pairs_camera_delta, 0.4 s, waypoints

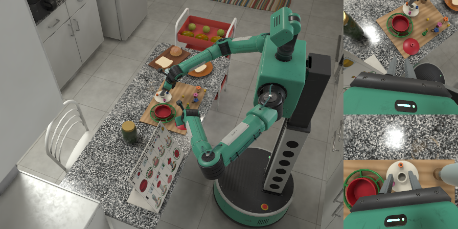R -62 -154 2233, -43 51 74, 21 -74 64, 44. L 54 38 1891, -20 15 97, 92 -30 24, 22. Base. Camera 1647, -1 -66 -75

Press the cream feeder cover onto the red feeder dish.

R: position x=+2 y=+19 z=+23 | L: position x=+0 y=+0 z=+0 rotation rx=+0.1 ry=-0.2 rz=-0.3 | base forward=+0 left=-1 turn_left=+0.0
